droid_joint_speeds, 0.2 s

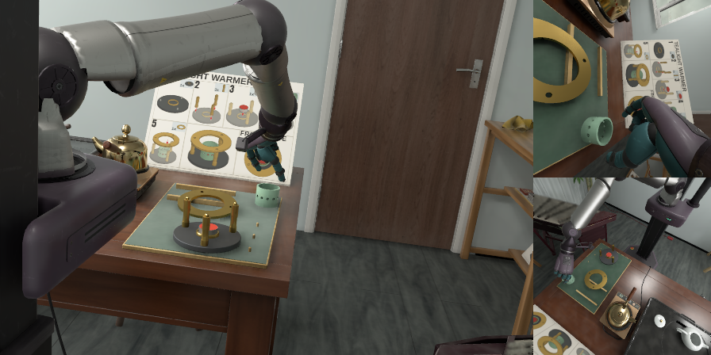R joints 34 79 39 50 -8 21 -92, 804 -175 873, 40 -33 -85, 64 77 0, 48, tips 15 4 124, 15 90 125, 6 44 74, -10 40 66, -22 39 59. Torso joints 738. Camera -585 -377 1271, 95 14 -28, 18 -98 11

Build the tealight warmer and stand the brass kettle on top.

[0.00, 0.17, 0.04, -0.08, -0.02, -0.05, -0.09, 0.51, 0.000, 0.000, 0.000, 0.000, 0.000, 0.000, 0.000, 0.000, 0.000, 0.000, 0.000, 0.000, 0.000, 0.000, 0.000, 0.000]
